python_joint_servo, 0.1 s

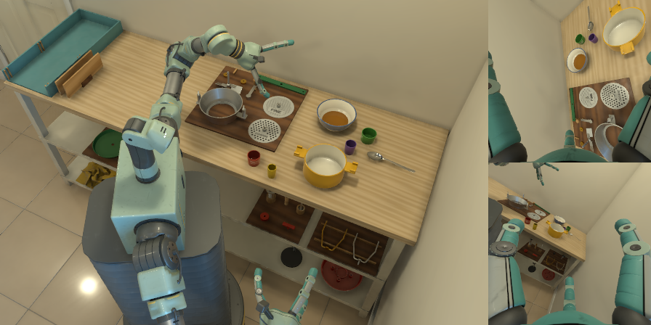R joints 23 61 30 108 -76 98 -148, 380 -343 397, 37 92 -10, 93 -37 -4, 142, tips 0 -82 147, 71 41 147, -71 41 147. L joints 89 85 -40 127 -137 115 -112, 426 444 394, 78 9 -62, -19 -91 -38, 142, tips 0 108 127, 96 -55 129, -96 -55 129. Torso joints 352. Base. Camera 255 -780 1421, 3 62 -78, 100 -7 -2
right.servo_j([0.400, 1.064, 0.524, 1.878, -1.334, 1.713, -2.580])
right.gripper.move(0.142)
right.move_thumb(0.000, -0.082, 0.147)
right.move_index(0.071, 0.041, 0.147)
right.move_middle(-0.071, 0.041, 0.147)
left.servo_j([1.561, 1.477, -0.703, 2.213, -2.396, 2.009, -1.963])
left.gripper.move(0.142)
left.move_thumb(0.000, 0.108, 0.127)
left.move_index(0.096, -0.055, 0.129)
left.move_middle(-0.096, -0.055, 0.129)
torso.move(0.352)
base.move(0.000, 0.000, 0.000)

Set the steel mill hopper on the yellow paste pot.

left.servo_j([1.468, 1.763, -0.812, 2.298, -2.326, 1.729, -1.710])
left.move_thumb(0.000, 0.109, 0.127)
left.move_index(0.095, -0.055, 0.129)
left.move_middle(-0.095, -0.055, 0.129)
